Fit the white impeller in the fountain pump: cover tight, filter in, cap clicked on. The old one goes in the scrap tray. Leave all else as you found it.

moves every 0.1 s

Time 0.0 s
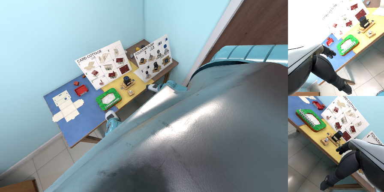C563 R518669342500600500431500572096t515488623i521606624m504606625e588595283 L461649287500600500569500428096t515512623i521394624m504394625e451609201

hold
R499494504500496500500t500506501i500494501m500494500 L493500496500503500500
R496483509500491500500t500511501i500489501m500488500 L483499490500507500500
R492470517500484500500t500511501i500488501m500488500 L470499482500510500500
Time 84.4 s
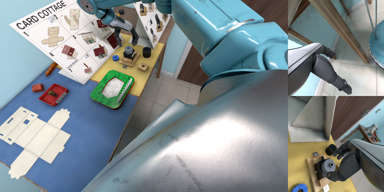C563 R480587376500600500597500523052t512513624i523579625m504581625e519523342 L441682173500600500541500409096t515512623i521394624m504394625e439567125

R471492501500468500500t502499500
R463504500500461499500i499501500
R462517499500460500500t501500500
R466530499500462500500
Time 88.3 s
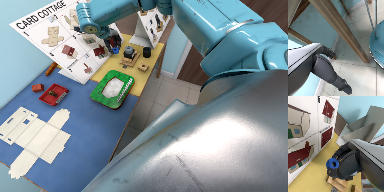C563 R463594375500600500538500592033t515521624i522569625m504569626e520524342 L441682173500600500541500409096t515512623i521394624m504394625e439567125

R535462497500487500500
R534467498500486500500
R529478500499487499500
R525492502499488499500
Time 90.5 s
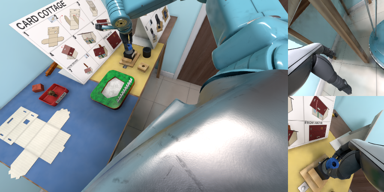C563 R481590376500600500512500599033t515521624i521569625m504569626e548519347 L441682173500600500541500409096t515512623i521394624m504394625e439567125

R500500500500502500500t500499500i500501500m500501500
R500499500t500499500i500502500m500502500
R499492500500499500500t500498500i500503500m500503500e501494499
R501484501500496500500t500497500i500503500m500503500e506491498
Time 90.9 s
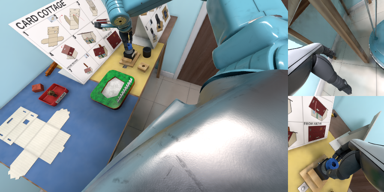C563 R481589375500600500512500599037t515519624i521571625m504571626e547518347 L441681173500600500541500409096t515512623i521394624m504394625e439567125

R509481505500487500500t500492500i500509500m500510500e523493498
R518482508500477500500t500487500i500514500m500514499e541498497
R524490505500471500500t500488500i500514500m500513499e551504493
R526496501500469500500t500494500e554511491
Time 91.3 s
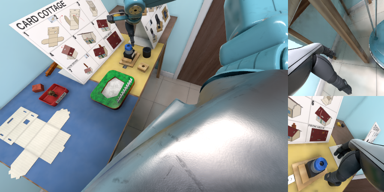C563 R488582378500600500478500597065t515506624i521587626m503586625e562517345 L440682173500600500541500409096t515512623i521394624m504394625e439567125

R530505500500471500500m501503500e555522488
R534513505500473500500e551526485
R537521514499474500500e544526483
R536526519499476500500
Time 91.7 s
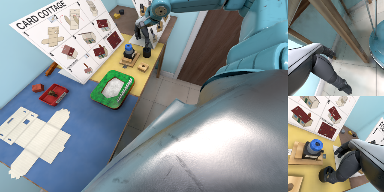C563 R502588381500600500442501581068t515506624i521588626m504588625e583527339 L440682173500600500541500409096t515512623i521394624m504394625e439567125

R525528515500483500500
R511525507501490500500
R503516501500495500500
hold
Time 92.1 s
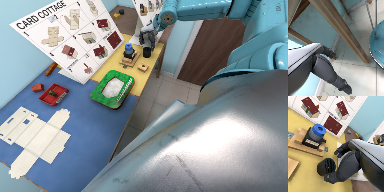C563 R507597384500600500431500572068t515506624i521588626m504588625e588531337 L441682173500600500541500409096t515512623i521394624m504394625e439567125

hold
hold
R498512500
R498524499
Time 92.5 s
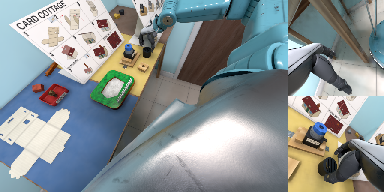C563 R507599384500600500431500572068t515506624i521588626m504588625e588531337 L440682173500600500541500409096t515512623i521394624m504394625e439567125

R499526499
R500520500
R500511500
hold
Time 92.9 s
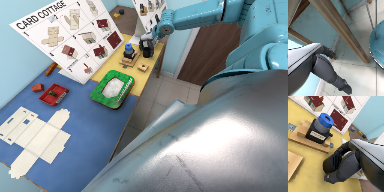C563 R507607384500600500431500572068t515506624i521588626m504588625e586533338 L441682173500600500541500409096t515512623i521394624m504394625e439567125

hold
R500500500
Rt500503500i500498500m500497500
Rt500506500i500496500m500495500
Ri500496500m500495500
Rt500505500i500496500m500495500
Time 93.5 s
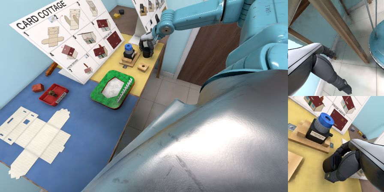C563 R507607384500600500431500572059t515510624i521585626m504584625e586533338 L441682173500600500541500409096t515512623i521394624m504394625e439567125

Rt500504500i500495500m500495500
Rt500504500m500495500
Rt500504500i500495500m500495500
Rt500504500i500495500m500495500
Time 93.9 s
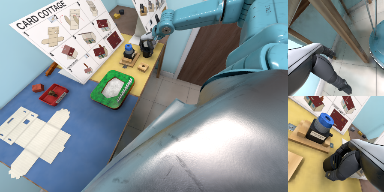C563 R507607384500600500431500572051t515514624i521581626m505579625e586533338 L441682173500600500541500409096t515512623i521394624m504394625e439567125

Rt500499500i500495500m499500500
Rt501500500i500499500m500499500
Rt501511499i500494499m500496499
Rt501523496i499488498m500492498
R500499500t502530493i499483496m500490497
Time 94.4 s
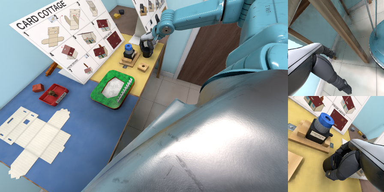C563 R507607384500600500431500572046t515516624i521577625m504577625e586533338 L441682173500600500541500409096t515512623i521394624m504394625e439567125

R500491500t502528494
R499481499t502528493i499481496m501488497
R495468498500499500500
R488459496500498500500
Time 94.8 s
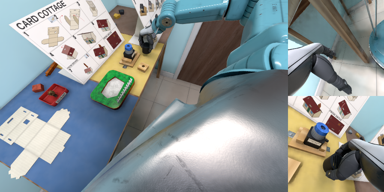C563 R506600383500600500431500572045t515516624i521576625m504577625e587532338 L441682173500600500541500409096t515512623i521394624m504394625e439567125

R474459489500497500500
R461463484500496500500
R455467484500496500500
R458472486500495499500
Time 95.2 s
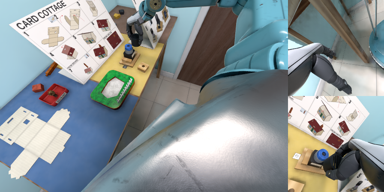C563 R489582377500600500427500568045t515516624i521576625m504577625e579526341 L441682173500600500541500409096t515512623i521394624m504394625e439567125

R467482490500493500500e473485509
R477492494500492500500
R488506497500493500500
R494515498500496501500
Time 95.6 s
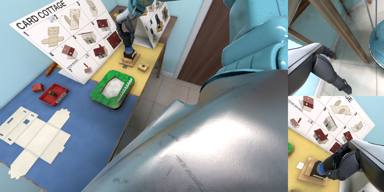C563 R481581375501600500420501560045t515516624i521576625m504577625e571522344 L441682173500600500541500409096t515512623i521394624m504394625e439567125

R498513499500498501500
hold
hold
hold
R500501500
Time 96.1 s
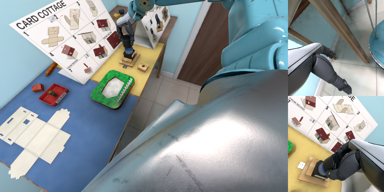C563 R481583375500600500419500559045t515516624i521576625m504577625e571524344 L441682173500600500541500409096t515512623i521394624m504394625e439567125

R500503500
R501510499
R501516499
R500517500
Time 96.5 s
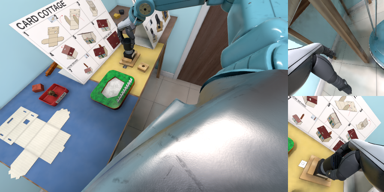C563 R481588374500600500419500559045t515516624i521576625m504577625e570525344 L441682173500600500541500409096t515512623i521394624m504394625e439567125

R500514500
R500512500
R500509500
Rt501528493i500482496
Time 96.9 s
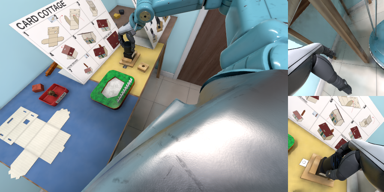C563 R481592374500600500419500559045t515516624i521576625m504577625e570527345 L441682173500600500541500409096t515512623i521394624m504394625e439567125

hold
hold
R500503500
R500507500
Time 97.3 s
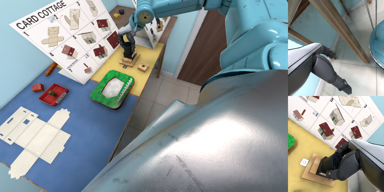C563 R481593374500600500419500559045t515516624i522576625m504577625e570527345 L441682173500600500541500409096t515512623i521394624m504394625e439567125

R500508500
R501508500
hold
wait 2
R501503500
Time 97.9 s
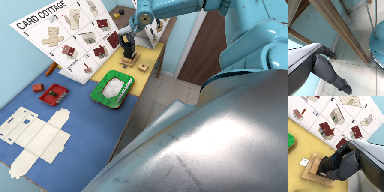C563 R480594375499600501419499559045t514515624i522575625m504576625e569528345 L441682173500600500541500409096t515512623i521394624m504394625e439567126

R501500500
R500499500
R500498500
hold
R500498500t503529494
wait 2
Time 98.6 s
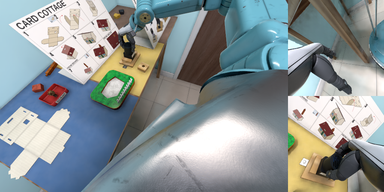C563 R481593374500600500419500559046t514516624i522576625m505577625e570527345 L441682173500600500541500409096t515512623i521394624m504394625e439567125

Rt501515498i499491499m500494499
R500499500t500500499i500499500m500499500
R500500500t500499500i500501500m500501500
Rt500499500i500501500m500501500
R501494499t500499500i500502500m500502500
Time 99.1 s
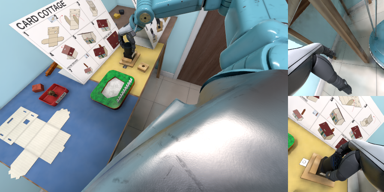C563 R481593374500600500419500559050t514513624i522578625m504579626e570527345 L441682173500600500541500409096t515512623i521394624m504394625e439567125

R501487500t500498500i500502500m500503500
R500477500t500493500i500509500m500509500e503489498
R500470500t501489500i499514500m500513500
R504460501i499511500m500510500
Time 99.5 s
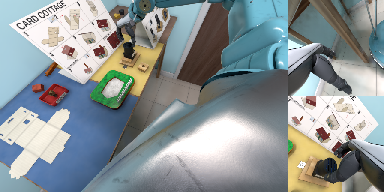C563 R481584375500600500419500559065t514507624i522587626m504587626e571524344 L441682173500600500541500409096t515512623i521394624m504394625e439567125

R511454504
R524457508
R534467511
R533479510
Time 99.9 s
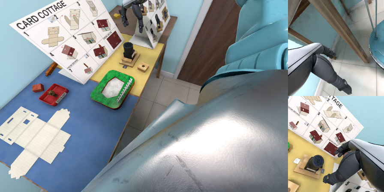C563 R492566378499600500419499559075t515502624i521592626m504592626e579522341 L440682173500600500541500409096t515512623i521394624m504394625e439567125

R526489508
R514496505
R505499502
hold
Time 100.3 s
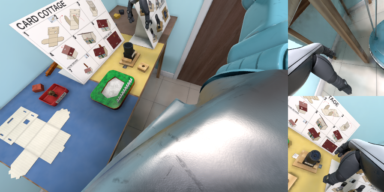C563 R497564380500600500419500559075t515502624i521592626m504592626e584524339 L441682173500600500541500409096t515512623i521394624m504394625e439567125

hold
hold
hold
hold
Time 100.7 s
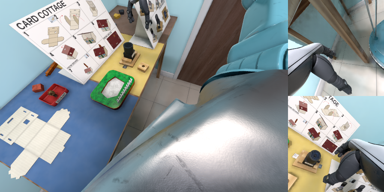C563 R497564380500600500419500559075t515502624i521592626m504592626e584524339 L441682173500600500541500409096t515512623i521394624m504394625e439567125

hold
hold
hold
hold
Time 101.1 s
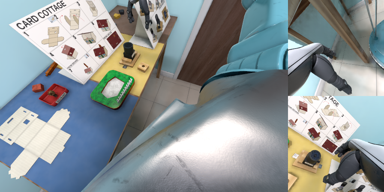C563 R497564380500600500419500559075t515502624i521592626m504592626e584524339 L441682173500600500541500409096t515512623i521394624m504394625e439567125

done
